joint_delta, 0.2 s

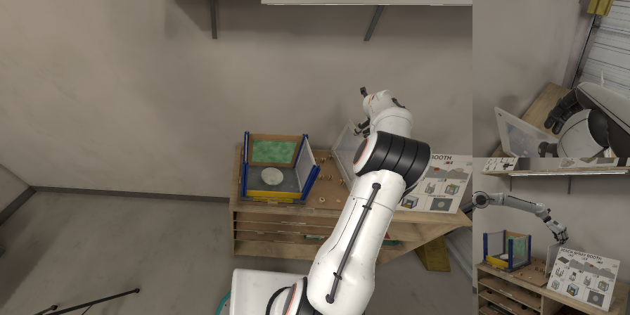R joints 27 42 61 -39 47 66, 806 -422 290, 42 7 -90, 13 -99 -2, 26, tips 21 43 176, 29 90 178, 6 90 177, -17 91 173, -39 94 156. Torso joints 551. Base. Camera 24 162 821, 72 6 -70, 8 -100 0

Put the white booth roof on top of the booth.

R500508529485463543500t500500500l500500500
